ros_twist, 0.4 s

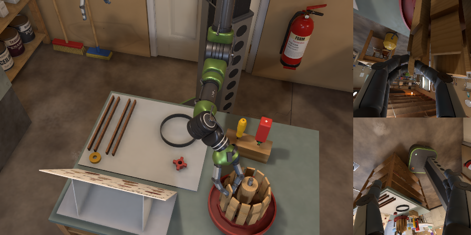R 389 -378 231, -19 25 -95, -96 -27 12, 126, tips 0 -75 146, 12 74 147, -12 74 147. L 399 722 197, 30 68 -67, -93 35 -6, 6, tips 0 12 144, 12 -12 146, -12 -11 146. Base. Camera 802 1046 1233, -32 -51 -80, -85 52 0

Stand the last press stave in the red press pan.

right_twist: {linear: {x: 0.000, y: 0.000, z: 0.000}, angular: {x: 0.00, y: 0.00, z: 0.00}}
right_gripper: {position: 0.126}
right_thumb: {thumb_x: 0.000, thumb_y: 0.000, thumb_z: 0.000}
right_index: {index_x: 0.000, index_y: 0.000, index_z: 0.000}
right_middle: {middle_x: 0.000, middle_y: 0.000, middle_z: 0.000}
left_twist: {linear: {x: 0.001, y: 0.000, z: -0.025}, angular: {x: 0.00, y: 0.00, z: 0.00}}
left_gripper: {position: 0.000}
left_thumb: {thumb_x: 0.000, thumb_y: 0.000, thumb_z: 0.000}
left_index: {index_x: 0.000, index_y: 0.000, index_z: 0.000}
left_middle: {middle_x: 0.000, middle_y: 0.000, middle_z: 0.000}
cmd_vel: {linear: {x: 0.000, y: 0.000}, angular: {z: 0.000}}
